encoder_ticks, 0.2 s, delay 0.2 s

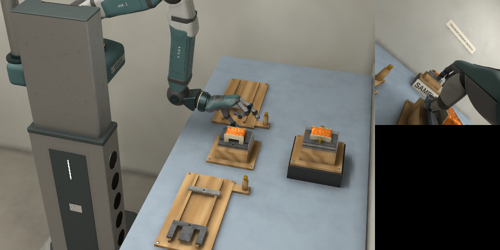R joints 93 60 125 -87 0, 51 -544 96, -3 -70 -71, -4 -71 71, 44, tips 16 7 125, 15 88 126, 6 44 74. Torso joints 739. Base. Camera -1383 -782 1082, 79 24 -57, 29 -96 0
3101,2729,3474,1058,2051,44,16,7,125,15,88,126,6,44,74,739,0,0,2048

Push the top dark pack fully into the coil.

3110,2731,3474,1054,2046,44,15,6,124,15,88,125,6,44,74,739,0,0,2048
